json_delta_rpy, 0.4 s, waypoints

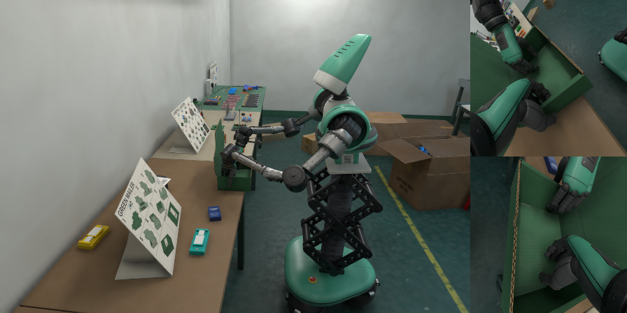R 530 -50 23, 0 -19 -98, 51 84 -16, 35, tips 15 22 124, 21 71 126, 4 72 125, -12 73 122, -28 75 109. L 538 133 38, 10 14 -99, -2 99 14, 29, tips 16 -28 123, 21 -72 125, 4 -72 125, -12 -68 122, -28 -70 109. Base. Camera 319 1517 824, 13 -90 -41, -99 -14 0

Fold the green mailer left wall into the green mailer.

{"right": {"position": {"x": 1.6, "y": 0.0, "z": -1.3}, "grip": 0.44, "thumb": {"thumb_x": 0.3, "thumb_y": -0.4, "thumb_z": -0.4}, "index": {"index_x": 0.8, "index_y": 15.5, "index_z": 0.5}, "middle": {"middle_x": 0.1, "middle_y": 0.8, "middle_z": 0.3}, "little": {"little_x": -0.3, "little_y": -0.5, "little_z": 0.3}}, "left": {"position": {"x": 1.6, "y": 0.3, "z": -1.3}, "grip": 0.24, "thumb": {"thumb_x": 0.0, "thumb_y": -2.1, "thumb_z": 0.0}, "index": {"index_x": 0.1, "index_y": 4.7, "index_z": -0.3}, "middle": {"middle_x": 0.0, "middle_y": 2.3, "middle_z": 0.1}, "ring": {"ring_x": 0.0, "ring_y": 0.9, "ring_z": -0.1}, "little": {"little_x": 0.5, "little_y": 1.6, "little_z": 0.0}}, "base": {"forward": 0.0, "left": 0.1, "turn_left": 0.0}}
